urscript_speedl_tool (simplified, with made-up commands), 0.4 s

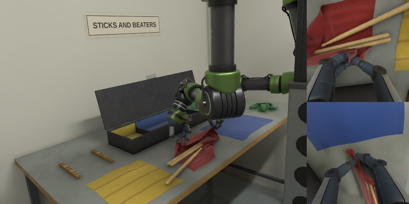R 278 441 1177, -1 100 0, 58 0 -81, 0, tips 0 -7 145, 12 3 147, -12 2 146. L 77 427 987, 0 100 0, -88 0 -48, 0, tips 0 -7 139, 12 -15 144, -12 -16 145. Base. Camera 1295, -2 24 97, 100 8 0

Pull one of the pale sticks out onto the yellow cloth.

right: speedl(in_tool([-0.001, 0.000, -0.011, 0.00, 0.02, 0.02]), a=5)
right: rq_move(255)
right: set_thumb([0.000, 0.000, 0.000])
right: set_index([0.000, 0.000, 0.000])
right: set_middle([0.000, 0.000, 0.000])
left: speedl(in_tool([0.000, -0.003, -0.005, 0.01, 0.00, 0.03]), a=5)
left: rq_move(255)
left: set_thumb([0.000, 0.000, 0.000])
left: set_index([0.000, 0.000, 0.000])
left: set_middle([0.000, 0.000, 0.000])
set_base([0.000, 0.000, 0.000])
